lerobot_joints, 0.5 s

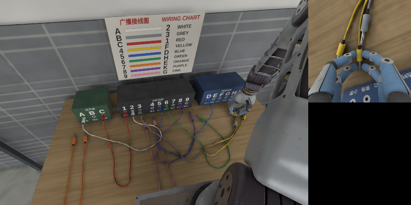R joints 41 52 99 0 29 -109, 679 -372 15, 0 1 -100, 37 93 0, 11, tips 19 -13 147, 18 13 147, -18 13 146, -18 -13 146. Torso joints 486. Base. Head -10 47. Camera 251 176 637, 67 -12 -73, -17 -99 0
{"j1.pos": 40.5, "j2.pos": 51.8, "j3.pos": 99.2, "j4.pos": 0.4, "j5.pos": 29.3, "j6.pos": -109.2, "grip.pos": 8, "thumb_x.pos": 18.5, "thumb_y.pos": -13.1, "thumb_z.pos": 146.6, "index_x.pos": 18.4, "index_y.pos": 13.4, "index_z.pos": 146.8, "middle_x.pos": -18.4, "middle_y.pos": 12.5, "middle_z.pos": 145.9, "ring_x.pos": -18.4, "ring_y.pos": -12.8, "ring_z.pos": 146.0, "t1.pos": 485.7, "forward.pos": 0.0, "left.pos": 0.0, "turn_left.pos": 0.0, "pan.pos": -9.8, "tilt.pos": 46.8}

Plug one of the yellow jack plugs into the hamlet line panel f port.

{"j1.pos": 40.0, "j2.pos": 52.9, "j3.pos": 96.1, "j4.pos": 0.3, "j5.pos": 31.3, "j6.pos": -108.6, "grip.pos": 0, "thumb_x.pos": 18.5, "thumb_y.pos": 1.2, "thumb_z.pos": 139.8, "index_x.pos": 18.4, "index_y.pos": -6.4, "index_z.pos": 136.5, "middle_x.pos": -18.4, "middle_y.pos": -3.1, "middle_z.pos": 138.9, "ring_x.pos": -18.4, "ring_y.pos": 3.4, "ring_z.pos": 138.9, "t1.pos": 485.7, "forward.pos": 0.0, "left.pos": 0.0, "turn_left.pos": 0.0, "pan.pos": -9.8, "tilt.pos": 46.8}
